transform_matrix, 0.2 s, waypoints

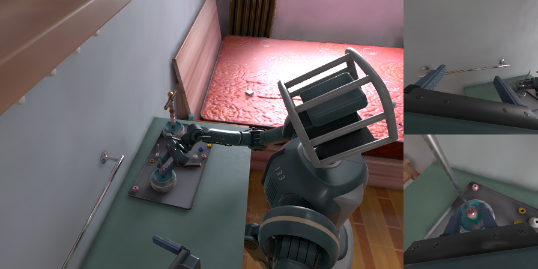R 570 -66 873, 50 59 -64, 76 -65 -1, 40. L 367 394 1157, 98 -16 -14, -19 -97 -16, 110. Base. Camera 151 594 1769, 26 -69 -68, -94 -34 0
right matrix: 0.417 0.762 0.495 0.570 0.484 -0.647 0.589 -0.066 0.770 -0.006 -0.639 0.873; gripper: 0.040
left matrix: 0.109 -0.185 0.977 0.367 -0.179 -0.970 -0.164 0.394 0.978 -0.157 -0.139 1.157; gripper: 0.110
base: 0.000 0.000 0.000

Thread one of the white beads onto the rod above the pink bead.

right matrix: 0.411 0.763 0.498 0.560 0.482 -0.646 0.591 -0.078 0.773 -0.003 -0.634 0.885; gripper: 0.037
